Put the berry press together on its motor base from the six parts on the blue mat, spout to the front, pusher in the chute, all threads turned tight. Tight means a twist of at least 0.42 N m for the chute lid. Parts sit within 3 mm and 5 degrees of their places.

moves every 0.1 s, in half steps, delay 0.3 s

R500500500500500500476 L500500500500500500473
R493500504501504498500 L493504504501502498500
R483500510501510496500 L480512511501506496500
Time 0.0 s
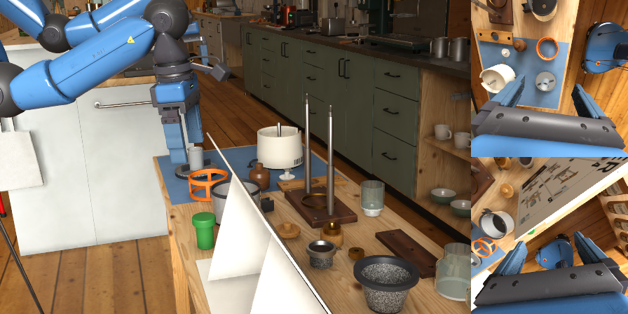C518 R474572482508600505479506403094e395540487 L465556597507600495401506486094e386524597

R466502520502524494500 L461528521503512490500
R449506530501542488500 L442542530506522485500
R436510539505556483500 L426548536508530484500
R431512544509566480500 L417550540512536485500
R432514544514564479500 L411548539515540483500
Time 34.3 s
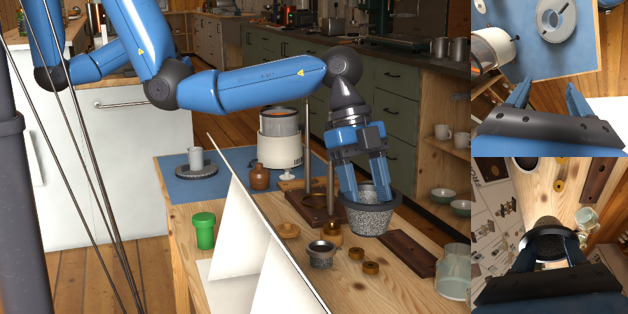C518 R550590460516593466590501544054e464545503 L461584653529594517409522535067e378550604

R455466597502470501500
R456474599502466501500
R457480602502462501500
R458484605502460501500
R459486606502458501500
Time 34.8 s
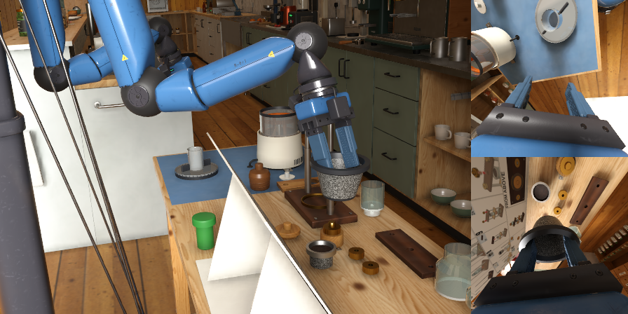C518 R540581482523593472577501564054e449549510 L461584654529594517409522534067e378550604

R463486608500456500500
R465488609500454500500
R466490611502452501500
R468490610502450501500
R472490612502448501500
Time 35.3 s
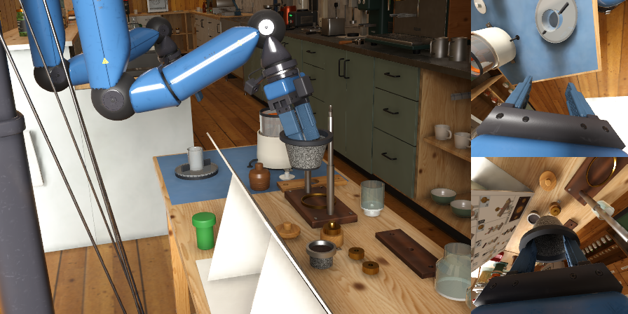C518 R529576511531593483546501589054e435550512 L461584654529594517409522535067e378550604

R475492614502448501500
R479492616503450499500
R480492617503450499500
R485494618500452500500
R489494618500454500500
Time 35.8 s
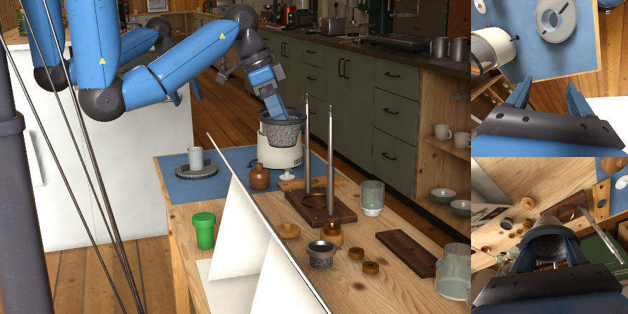C518 R521574541535594499501500600054e433550511 L461584654529594517409522535067e378550604

R494494618503456499500
R498494618503458499500
R504496617503462499500
R508498617503464499500
R511498616503468499500
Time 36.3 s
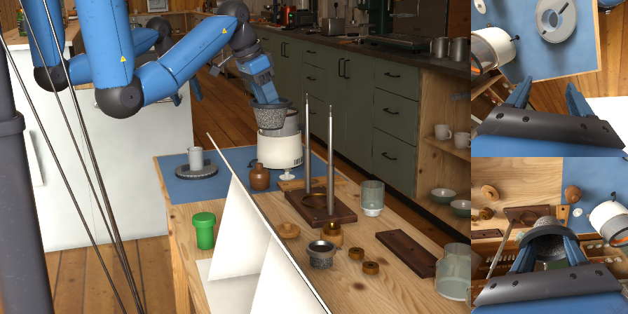C518 R517572573533593515459500591054e443549519 L461584654529594517409522535067e378550604

R514498615501472498500
R519502614501474498500
R524504614503476499500
R527504611502478501500
R528506610500480500500
